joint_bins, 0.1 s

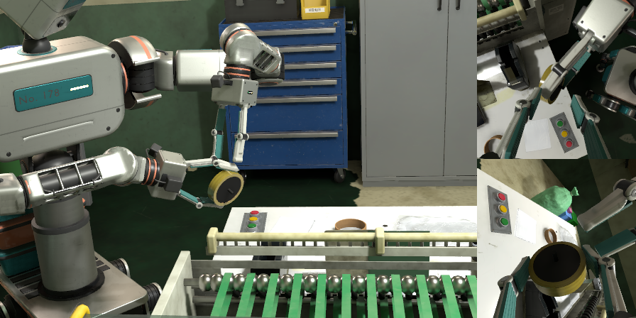R joints 80 12 -90 99 -141 28 -55, 528 238 195, 24 90 -37, 29 30 91, 90. L joints 88 57 -61 113 138 -115 16, 519 263 270, 11 -31 -95, -98 -20 -5, 55. Torso joints 239. Camera 1857 -650 837, -77 54 -34, 60 80 -7

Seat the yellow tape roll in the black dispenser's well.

126 130 126 124 136 109 124 146 121 134 134 130 126 139 121 98 128
